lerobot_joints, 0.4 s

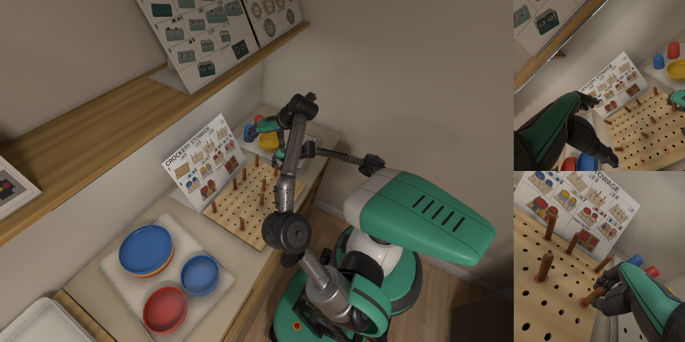R joints 35 63 -23 119 48 -70 39, 533 -279 968, 14 6 -99, 99 0 14, 12, tips 16 36 125, 22 66 127, 2 60 125, -10 40 66, -21 39 60. L joints 137 5 -80 65 -91 101 -121, 485 -58 1326, 0 0 -100, -100 0 0, 96, tips 15 12 123, 21 -106 124, 4 -106 125, -13 -107 122, -28 -104 102. Torso joints 247. Base. Camera 190 495 1895, 34 -56 -75, -83 -55 4
{"right_j1.pos": 35.2, "right_j2.pos": 63.1, "right_j3.pos": -22.8, "right_j4.pos": 118.7, "right_j5.pos": 47.9, "right_j6.pos": -69.8, "right_j7.pos": 39.1, "right_grip.pos": 12, "right_thumb_x.pos": 15.7, "right_thumb_y.pos": 36.5, "right_thumb_z.pos": 125.0, "right_index_x.pos": 22.3, "right_index_y.pos": 66.1, "right_index_z.pos": 127.4, "right_middle_x.pos": 2.1, "right_middle_y.pos": 60.3, "right_middle_z.pos": 124.7, "right_ring_x.pos": -9.7, "right_ring_y.pos": 39.8, "right_ring_z.pos": 65.6, "right_little_x.pos": -20.9, "right_little_y.pos": 39.2, "right_little_z.pos": 59.6, "left_j1.pos": 137.2, "left_j2.pos": 5.2, "left_j3.pos": -80.1, "left_j4.pos": 64.5, "left_j5.pos": -91.4, "left_j6.pos": 100.8, "left_j7.pos": -120.7, "left_grip.pos": 100, "left_thumb_x.pos": 15.1, "left_thumb_y.pos": 12.0, "left_thumb_z.pos": 123.1, "left_index_x.pos": 21.1, "left_index_y.pos": -105.7, "left_index_z.pos": 124.2, "left_middle_x.pos": 4.0, "left_middle_y.pos": -106.2, "left_middle_z.pos": 125.3, "left_ring_x.pos": -12.5, "left_ring_y.pos": -106.9, "left_ring_z.pos": 121.5, "left_little_x.pos": -28.1, "left_little_y.pos": -104.4, "left_little_z.pos": 102.2, "t1.pos": 247.4, "forward.pos": 0.0, "left.pos": 0.0, "turn_left.pos": 0.0}

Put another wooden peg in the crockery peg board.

{"right_j1.pos": 38.4, "right_j2.pos": 65.7, "right_j3.pos": -19.1, "right_j4.pos": 118.7, "right_j5.pos": 54.8, "right_j6.pos": -72.6, "right_j7.pos": 35.1, "right_grip.pos": 36, "right_thumb_x.pos": 15.0, "right_thumb_y.pos": 22.3, "right_thumb_z.pos": 124.9, "right_index_x.pos": 22.4, "right_index_y.pos": 74.1, "right_index_z.pos": 125.9, "right_middle_x.pos": 3.5, "right_middle_y.pos": 75.0, "right_middle_z.pos": 125.6, "right_ring_x.pos": -9.7, "right_ring_y.pos": 39.8, "right_ring_z.pos": 65.4, "right_little_x.pos": -20.6, "right_little_y.pos": 39.2, "right_little_z.pos": 59.8, "left_j1.pos": 137.3, "left_j2.pos": 5.2, "left_j3.pos": -80.1, "left_j4.pos": 64.6, "left_j5.pos": -91.4, "left_j6.pos": 100.8, "left_j7.pos": -120.6, "left_grip.pos": 100, "left_thumb_x.pos": 15.1, "left_thumb_y.pos": 12.0, "left_thumb_z.pos": 123.1, "left_index_x.pos": 21.1, "left_index_y.pos": -105.7, "left_index_z.pos": 124.2, "left_middle_x.pos": 4.0, "left_middle_y.pos": -106.2, "left_middle_z.pos": 125.3, "left_ring_x.pos": -12.5, "left_ring_y.pos": -106.9, "left_ring_z.pos": 121.5, "left_little_x.pos": -28.1, "left_little_y.pos": -104.4, "left_little_z.pos": 102.2, "t1.pos": 247.4, "forward.pos": 0.0, "left.pos": 0.0, "turn_left.pos": 0.0}
